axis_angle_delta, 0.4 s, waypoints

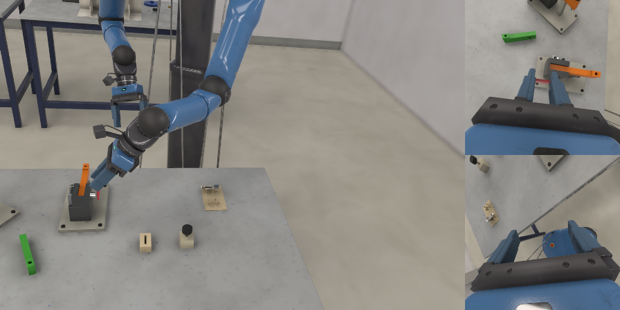R 251 -114 136, 49 29 -82, -2 -94 -35, 94. L 618 -61 167, 22 -58 -78, -94 -35 0, 29. Base. Camera 1389 339 827, -84 -7 -54, -16 98 13

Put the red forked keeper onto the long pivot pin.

left position: -1.5 -7.2 0.3; rotation: -1.00 -0.04 0.01 0.5; gripper: 0.0
base: 0.0 0.0 0.0
